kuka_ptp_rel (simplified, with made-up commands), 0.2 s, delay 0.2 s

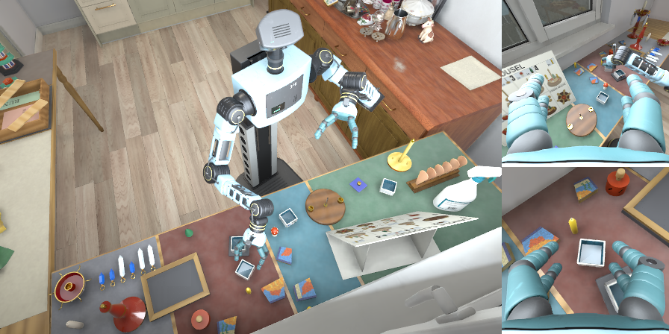R joints 12 36 -2 103 -1 -91 149, 518 -488 98, 37 -57 -73, -84 -54 -1, 74, tips 19 -45 131, 19 45 131, -19 45 131, -19 -45 131. L joints 59 25 -34 129 -118 79 -73, 437 -31 404, 48 -77 -42, -86 -51 -5, 112, tips 19 66 131, 19 -66 131, -19 -66 131, -19 66 131. Torso joints 739. Base. Camera 818 -600 1233, -47 27 -84, 58 81 -7

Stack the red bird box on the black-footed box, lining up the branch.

R: PTP_REL {A1 -0.09, A2 0.06, A3 0.03, A4 -0.06, A5 -0.13, A6 0.15, A7 0.07}
R: GRIP(74.9)
